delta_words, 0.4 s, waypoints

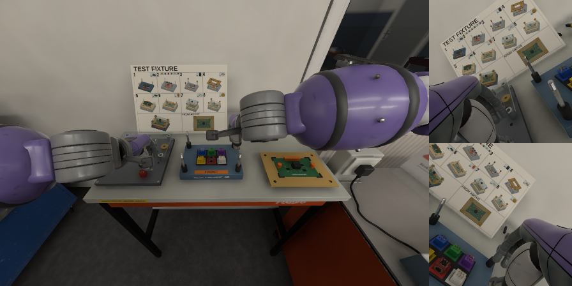R 64 287 338, 4 98 20, -4 -20 98, 22, tips 15 28 124, 23 65 125, 7 65 125, -10 40 66. L -194 326 298, 0 98 20, 10 20 -97, 27, tips 15 -26 125, 24 -68 125, 7 -68 126, -10 -40 66. Base. Head 0 40. Camera 409, 0 65 76, 100 0 0

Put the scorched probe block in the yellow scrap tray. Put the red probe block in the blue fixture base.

R left 72 down 23 away 2 tipaway 2 tipleft 2 open 1t500500500i500500500m500500500r500500500 L left 42 down 8 near 4 tipaway 2 ccw 2 tipleft 1 close 1i500500500m500500500r500500499 B500500500
